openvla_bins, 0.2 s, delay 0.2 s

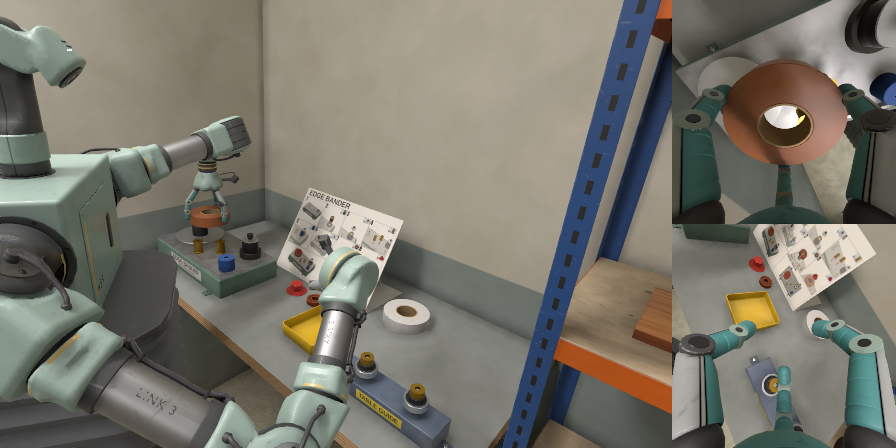R 19 138 868, -1 23 97, 100 5 -1, 72, tips 0 -44 147, 38 22 147, -38 22 147. L -431 -37 1399, -6 93 36, 83 24 -50, 125, tips 0 71 148, 60 -35 148, -62 -35 148. Base. Camera 1486, 5 -93 -36

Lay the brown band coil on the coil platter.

128 128 128 128 128 128 129 128 128 128 128 128 128 128 128 128 116 133 144 129 120 123 197 128 128 128 129 129 128 128 128 128 128 128 128
